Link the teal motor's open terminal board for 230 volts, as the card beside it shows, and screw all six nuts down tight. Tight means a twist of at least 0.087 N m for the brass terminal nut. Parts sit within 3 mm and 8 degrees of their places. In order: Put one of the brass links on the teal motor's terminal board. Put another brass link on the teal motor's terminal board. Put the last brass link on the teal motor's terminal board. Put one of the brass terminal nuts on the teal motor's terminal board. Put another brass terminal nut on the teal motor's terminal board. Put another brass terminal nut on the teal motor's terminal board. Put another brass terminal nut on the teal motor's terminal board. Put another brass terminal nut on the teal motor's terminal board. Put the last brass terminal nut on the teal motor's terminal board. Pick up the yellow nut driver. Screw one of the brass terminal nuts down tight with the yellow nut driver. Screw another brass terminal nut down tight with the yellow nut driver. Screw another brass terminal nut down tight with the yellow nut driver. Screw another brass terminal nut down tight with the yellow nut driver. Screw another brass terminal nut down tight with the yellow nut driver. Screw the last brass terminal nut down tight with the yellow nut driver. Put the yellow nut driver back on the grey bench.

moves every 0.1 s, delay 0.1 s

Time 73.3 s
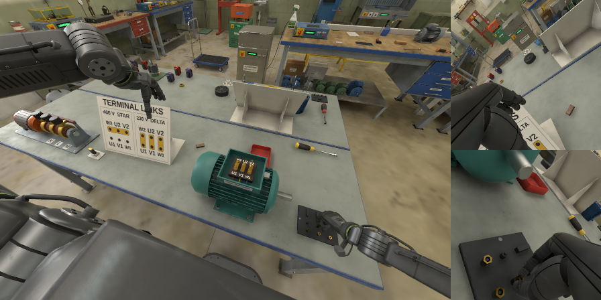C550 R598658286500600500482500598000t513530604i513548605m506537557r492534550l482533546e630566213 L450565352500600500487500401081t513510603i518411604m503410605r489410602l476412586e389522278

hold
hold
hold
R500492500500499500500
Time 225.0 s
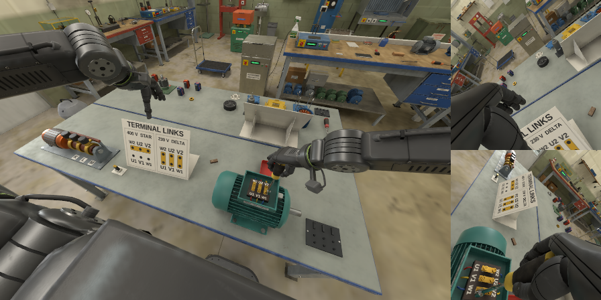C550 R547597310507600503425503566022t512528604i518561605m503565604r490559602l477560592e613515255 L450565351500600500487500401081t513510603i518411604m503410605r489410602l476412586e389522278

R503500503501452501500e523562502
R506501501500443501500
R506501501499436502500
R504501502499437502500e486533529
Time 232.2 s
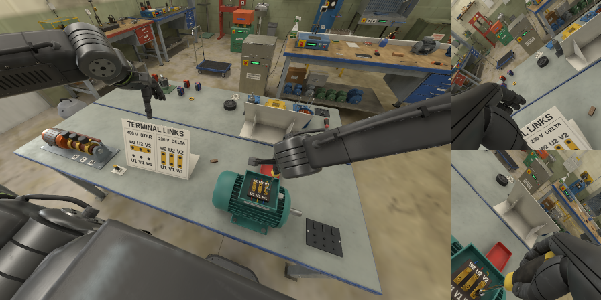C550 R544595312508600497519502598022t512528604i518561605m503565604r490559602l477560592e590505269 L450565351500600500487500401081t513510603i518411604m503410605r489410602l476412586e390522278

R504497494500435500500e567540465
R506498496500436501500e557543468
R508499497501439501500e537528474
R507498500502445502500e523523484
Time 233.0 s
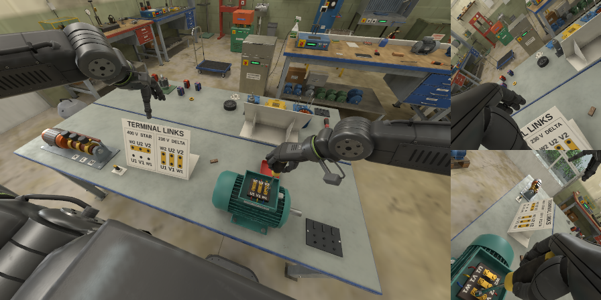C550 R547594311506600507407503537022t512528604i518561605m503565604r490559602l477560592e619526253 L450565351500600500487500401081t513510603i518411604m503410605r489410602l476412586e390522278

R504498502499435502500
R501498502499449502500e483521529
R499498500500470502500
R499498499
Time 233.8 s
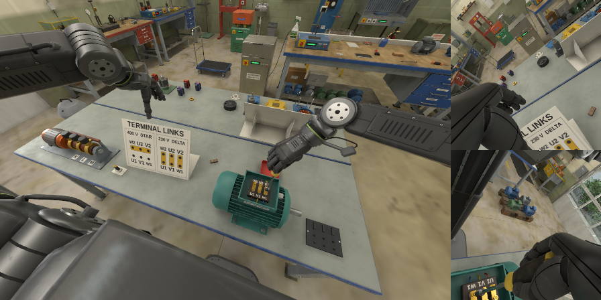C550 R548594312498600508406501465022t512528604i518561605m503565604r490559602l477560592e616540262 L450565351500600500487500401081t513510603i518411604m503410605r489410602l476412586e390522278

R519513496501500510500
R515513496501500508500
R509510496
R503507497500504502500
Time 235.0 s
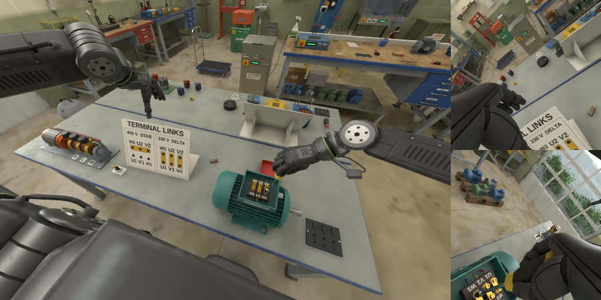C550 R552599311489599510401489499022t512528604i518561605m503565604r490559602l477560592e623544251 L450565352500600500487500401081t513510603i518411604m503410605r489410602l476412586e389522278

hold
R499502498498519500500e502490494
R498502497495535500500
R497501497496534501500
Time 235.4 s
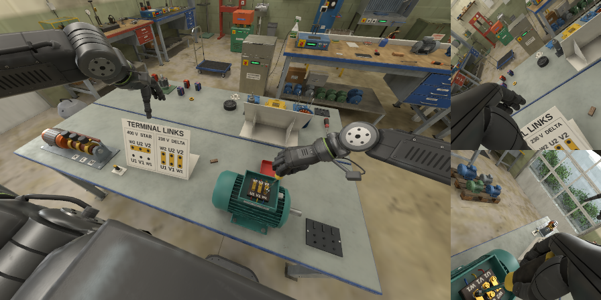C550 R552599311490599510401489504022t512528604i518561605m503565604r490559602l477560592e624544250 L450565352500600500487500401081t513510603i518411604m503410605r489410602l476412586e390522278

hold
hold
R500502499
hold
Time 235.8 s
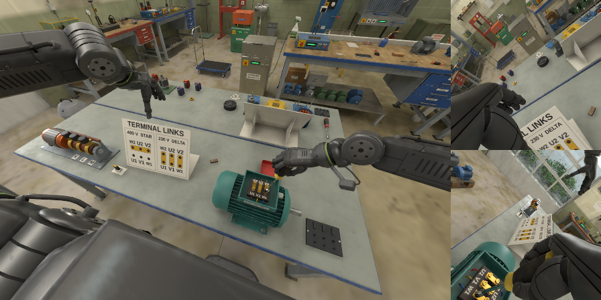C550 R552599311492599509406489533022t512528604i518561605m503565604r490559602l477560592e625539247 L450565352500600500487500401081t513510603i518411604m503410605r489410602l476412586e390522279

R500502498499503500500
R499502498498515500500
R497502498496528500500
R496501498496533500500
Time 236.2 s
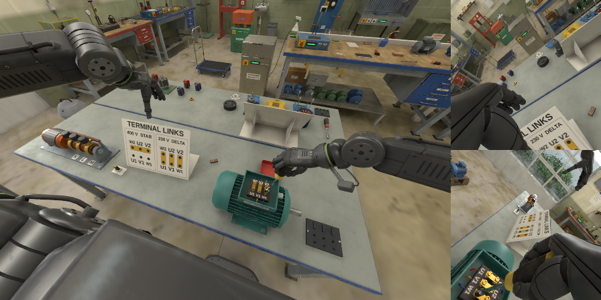C550 R552599310493599509410490542022t512528604i518561605m503565604r490559602l477560592e625538247 L450565352500600500487500401081t513510603i518411604m503410605r489410602l476412586e389522278

R496500498497523501500
hold
R500499498
hold
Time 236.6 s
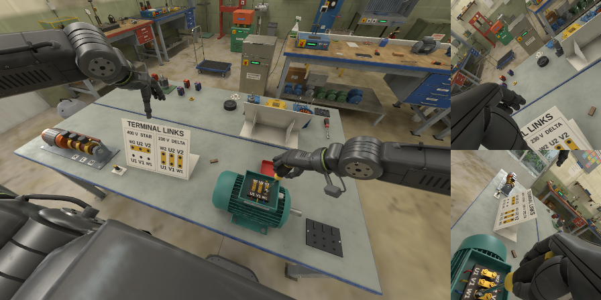C550 R551599310494600507423491563022t512528604i518561605m503565604r490559602l477560592e624530247 L450565351500600500487500401081t513510603i518411604m503410605r489410602l476412586e390522278

hold
hold
hold
R499499498
R499498497
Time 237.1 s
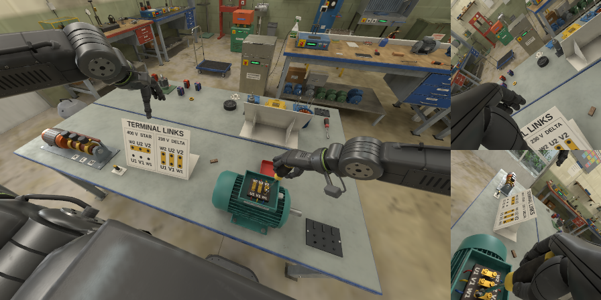C550 R551600310494600507423491563022t512528604i518561605m503565604r490559602l477560592e623530247 L450565351500600500487500401081t513510603i518411604m503410605r489410602l476412586e390522278

hold
hold
hold
R499500498498515500500e502510501
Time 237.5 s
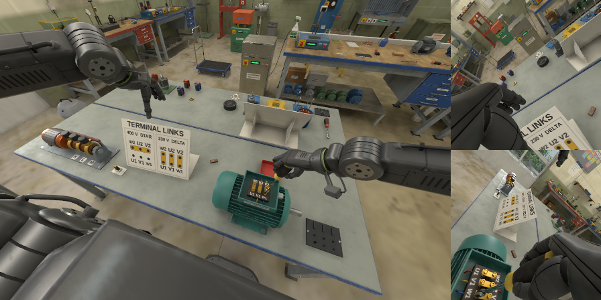C550 R551599310494600507423491563022t512528604i518561605m503565604r490559602l477560592e623530246 L450565351500600500487500401081t513510603i518411604m503410605r489410602l476412586e389522278

R497500498496531500500
R497499499496535501500
R498498500499524501500
R500499500500511501500
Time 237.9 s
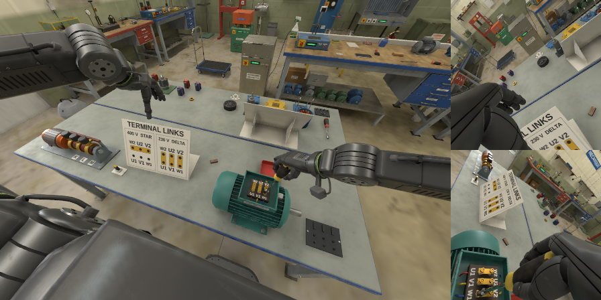C550 R550600309495600504445494583022t511528604i518561605m503565604r490559602l477560592e624534247 L450565351500600500487500401081t513510603i518411604m503410605r489410602l476412586e389522278

R500499499
hold
hold
R494499499498514496500
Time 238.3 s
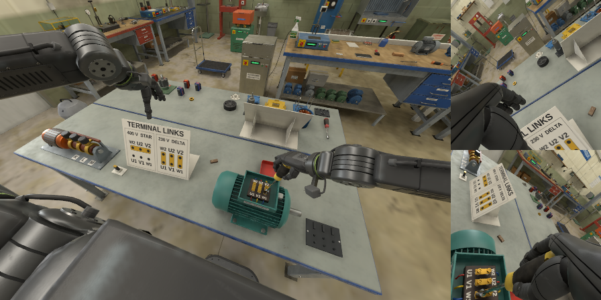C550 R550600310495600505450494586022t512528604i518561605m503565604r490559602l477560592e624535248 L450565351500600500487500401081t513510603i518411604m503410605r489410602l476412586e389522278

R487499501496529493500
R483498503496540491500e467495550
R483498504497544491500t505525489i499483495m501491498e457484554
R487498503498544494500e451471548
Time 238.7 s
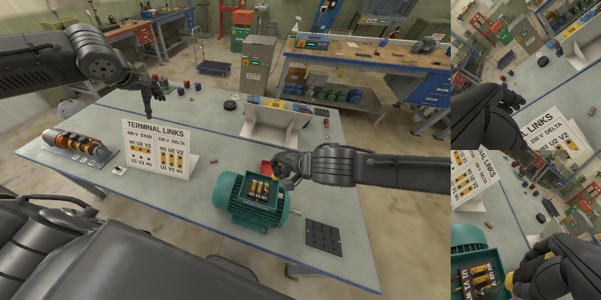C550 R546600310503600500479500598022t512528604i518561605m503565604r490559602l477560592e619535257 L450565352500600500487500401081t513510603i518411604m503410605r489410602l476412586e389522278

R493499502499542496500e450464539
R498499500501530498500e463472524
hold
hold
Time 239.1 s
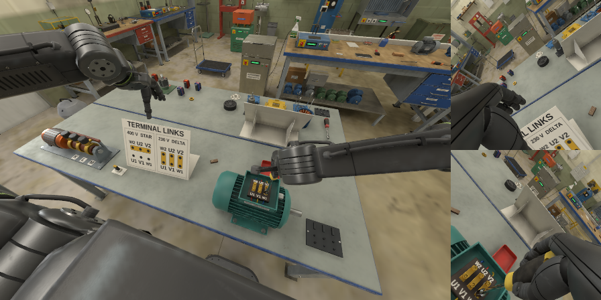C550 R544600311507600497523501597022t512528604i518561605m504565604r490559602l477560592e604525270 L450565351500600500487500401081t513510603i518411604m503410605r489410602l476412586e390522278

hold
hold
hold
hold
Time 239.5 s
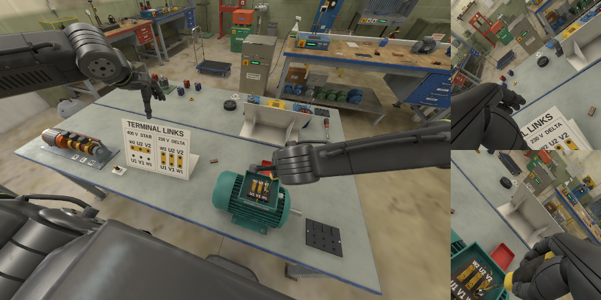C550 R544599311507600497525501597022t512528604i518561605m504565604r490559602l477560592e602524271 L450565351500600500487500401081t513510603i518411604m503410605r489410602l476412586e389522278

R499499499499512500500e485490507
R499499500499522500500e473482512
R500498500500521500500
hold
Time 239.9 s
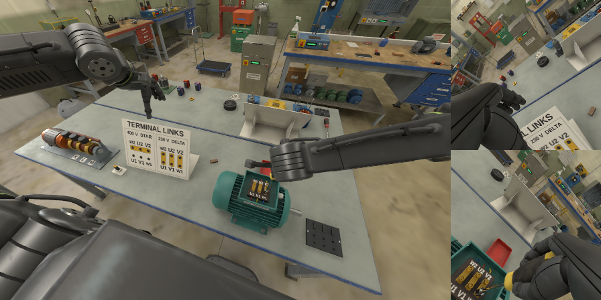C550 R544600312506600495539502592022t512528604i518561605m504565604r490559602l477560592e598521273 L450565351500600500487500401081t513510603i518411604m503410605r489410602l476412586e389522278

hold
hold
hold
R500499499500512500500e482488505
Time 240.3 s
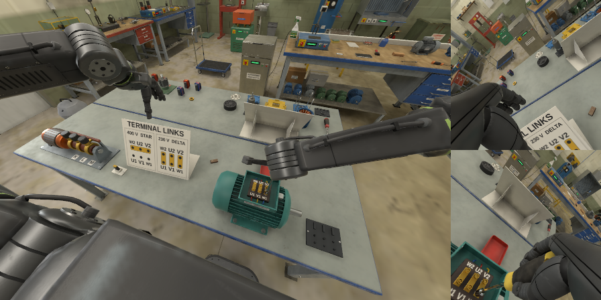C550 R544599312506600495545502589022t512528604i518561605m504565604r490559602l477560592e596519274 L450565351500600500487500401081t513510603i518411604m503410605r489410602l476412586e390522278

R499499500500522500500e470481508
R499499500500521499500
hold
hold
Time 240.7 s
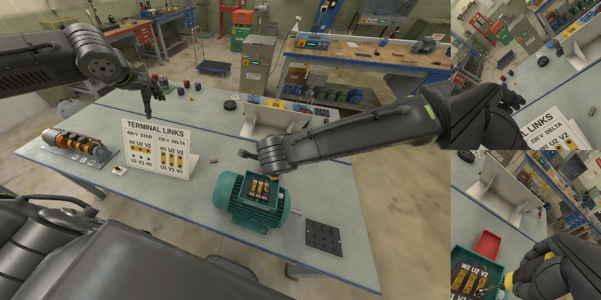C550 R544600312505600494561501579022t512528604i518561605m504565604r490559602l477560592e589515276 L450565351500600500487500401081t513510603i518411604m503410605r489410602l476412586e390522278

hold
hold
hold
hold
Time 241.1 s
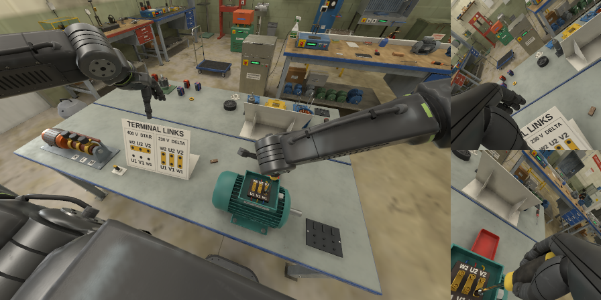C550 R544600312505600494562501578022t512528604i518561605m504565604r490559602l477560592e588515276 L450565351500600500487500401081t513510603i518411604m503410605r489410602l476412586e390522278

R499499500500515500500e480489503
R500499501500527500500e465481504
R500498501500526500500
R500498500500515500500
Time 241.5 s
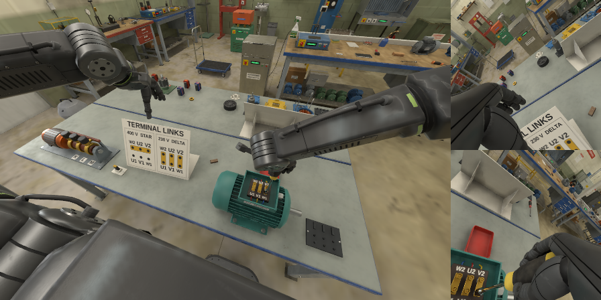C550 R544599312504600493575501566022t511528604i518561605m504565604r490559602l477560592e583512277 L450565351500600500487500401081t513510603i518411604m503410605r489410602l476412586e390522278

Re493497501
hold
hold
hold
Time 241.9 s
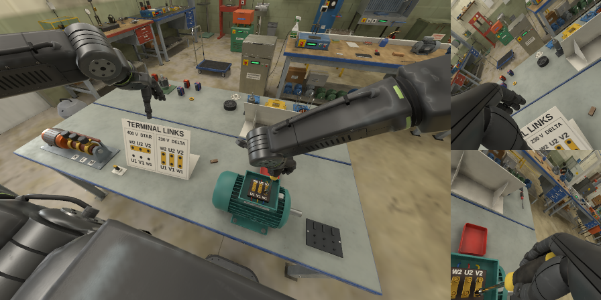C550 R544600313504600493580502560022t510528604i518561605m504565605r490559602l477560592e578509277 L450565351500600500487500401081t513510603i518411604m503410605r489410602l476412586e390522278

R500499498500495500500t508526489e496494497
R500499498500490500500e494488494
R500499497500488500500
R501499497500489500500
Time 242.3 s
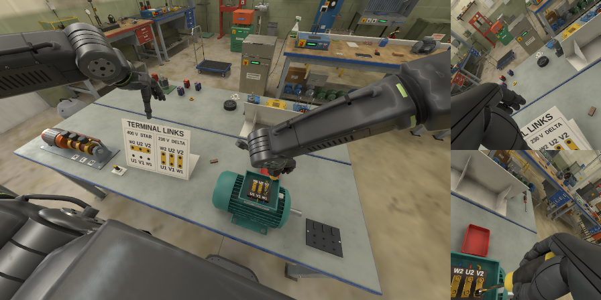C550 R544599313504600493576501565022t512528605i518561605m504565605r490559602l477560592e577507276 L450565351500600500487500401081t513510603i518411604m503410605r489410602l476412586e390522278

R501499497500493500500
R501497498
R501491499
R500485499500496501500t503526489
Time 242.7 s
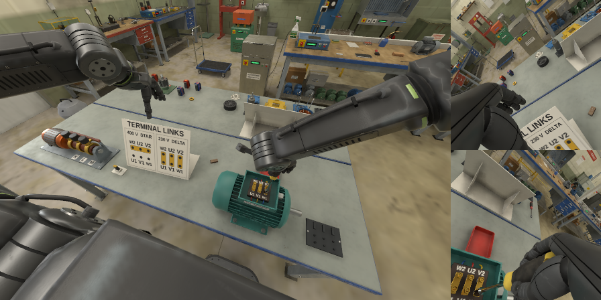C550 R544599312505600493570501571022t514528605i518561605m504564605r490559602l477560592e577506275 L450565351500600500487500401081t513510603i518411604m503410605r489410602l476412586e390522278

R501484499500478501500
R502490497500458500500
R505496497501443500500
R506498497500437500500e557511472
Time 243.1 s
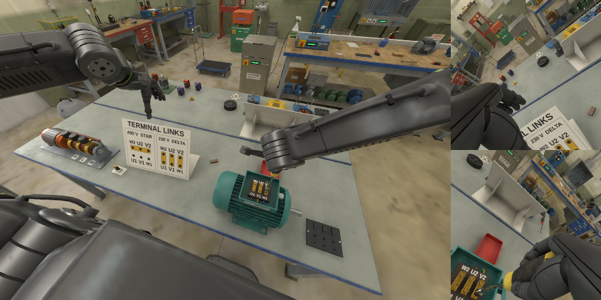C550 R544595312506600494554502584022t514528605i518561605m504564605r490559602l477560592e583503271 L450565351500600500487500401081t513510603i518411604m503410605r489410602l476412586e390522278

R507498498500435501500e570528468
R507498499500435501500e570539467
R508499500501438501500e559541469
R508499501501442501500e538526475
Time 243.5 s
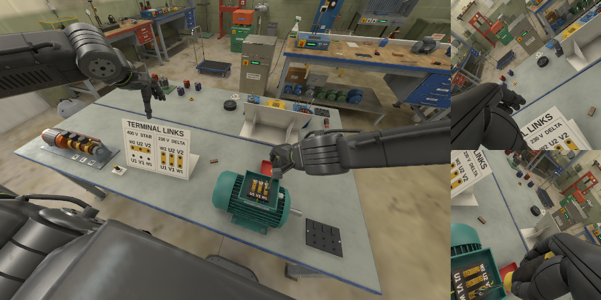C550 R545595313508600499473503596022t514528605i517561605m504564604r490559602l477560592e604510261 L450565351500600500487500401081t513510603i518411604m503410605r489410602l476412586e390522278

R507499502501446501500t502526489i499483496e521515483
R505498504501451501500e519525491
R505498505501454501500e521544497
R506498505500451502500
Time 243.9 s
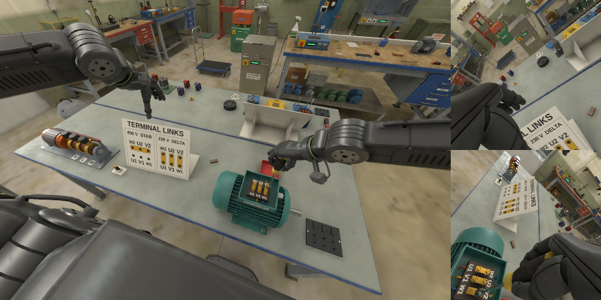C550 R548595314508600505421503561022t513528605i517561605m504564605r490559602l477560592e614518255 L450565351500600500487500401081t513510603i518411604m503410605r489410602l476412586e390522278

R508499505500444502500
R507498506500437502500
R505498507500435502500e481530534
R502498505500449502500e479513530
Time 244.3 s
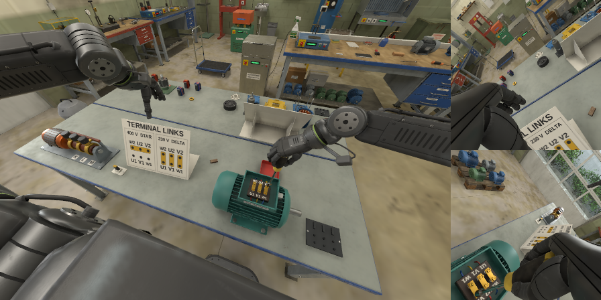C550 R550594316503600508400503500022t513528605i517561605m504564605r490559602l477560592e618536258 L450565351500600500487500401081t513510603i518411604m503410605r489410602l476412586e389522278

R500498503500471501500t501526489
R499499500500489500500
hold
hold
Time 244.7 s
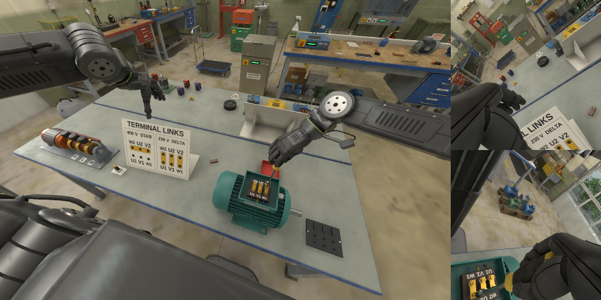C550 R550594318498600508406501466022t511528605i517561605m504564605r490559602l477560592e614539264 L450565351500600500487500401081t513510603i518411604m503410605r489410602l476412586e390522277

hold
hold
hold
R501499499
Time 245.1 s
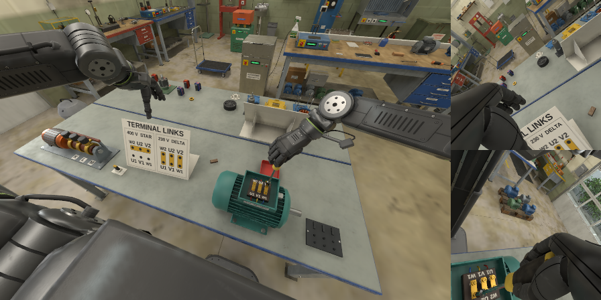C550 R550594318498600508406501466022t511528605i517561605m504565605r490559602l477560592e613539265 L450565351500600500487500401081t513510603i518411604m503410605r489410602l476412586e389522278

Rt504526489
hold
hold
R499500493
R496500487499500500500
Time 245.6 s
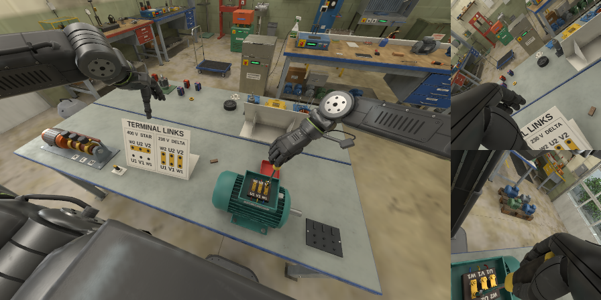C550 R550594318499600508406501466022t511528605i517561605m504564605r490559602l477560592e613539265 L450565351500600500487500401081t513510603i518411604m503410605r489410602l476412586e389522278

R494499483
R494499483498500500500
R496499487
hold
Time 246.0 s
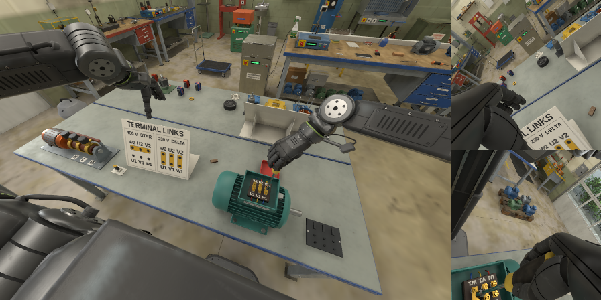C550 R549594314499600507406501466022t511528605i517561605m504564605r490559602l477560592e615539263 L450565351500600500487500401081t513510603i518411604m503410605r489410602l476412586e389522278

hold
hold
R508504498501500504500
R515509496502500509500
